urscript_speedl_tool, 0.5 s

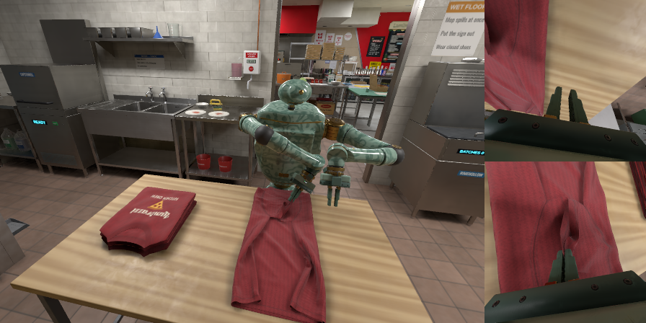R 252 627 881, -53 78 -32, -84 -51 15, 3. L 389 550 751, -7 91 -42, 98 -1 -19, 15. Base. Camera 1467, 1 43 90, 100 -2 0

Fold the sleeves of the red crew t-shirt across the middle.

speedl(in_tool([0.003, -0.021, -0.003, 0.00, 0.00, 0.00]), a=5) # right
rq_move(253) # right
speedl(in_tool([0.000, 0.000, 0.000, 0.00, 0.00, 0.00]), a=5) # left
rq_move(220) # left
set_base([0.000, 0.000, 0.000])
